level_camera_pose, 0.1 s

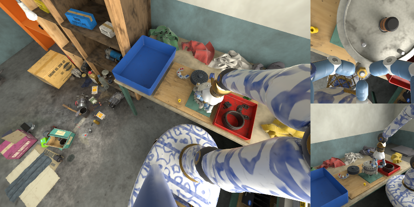R 264 572 263, 8 99 14, 84 1 -55, 23, tips 0 -20 132, 17 10 132, -17 10 132. Base. Camera 711, 0 92 40, 100 0 0
R566643316508599514584501445023t500500500i500500500m500500500 B500500500

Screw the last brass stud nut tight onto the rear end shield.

R566642316508599513600493494023m500501500
